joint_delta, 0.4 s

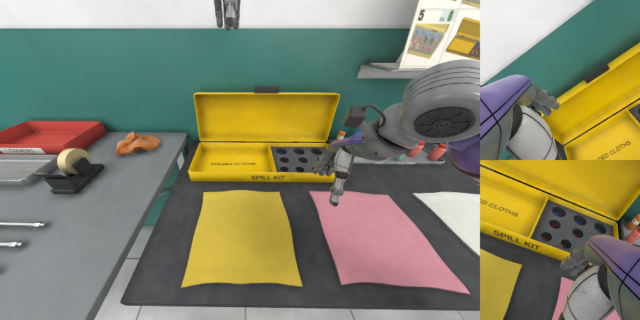R joints 110 65 -61 129 -105 91 -106, 455 -197 144, -16 20 -97, 97 -17 -20, 96, tips 15 -12 123, 21 106 124, 4 106 125, -13 107 122. L joints 157 10 -76 59 -99 100 -132, 584 14 434, 0 0 -100, -100 0 0, 96, tips 15 12 123, 21 -106 124, 4 -106 125, -13 -107 122. Torso joints 340. Base. Head 0 38. Camera 197 0 412, 79 0 -62, 0 -100 0

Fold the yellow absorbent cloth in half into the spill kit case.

R633394315575414498618500t500500500i500500500 L499501500502500499501500 B500500500
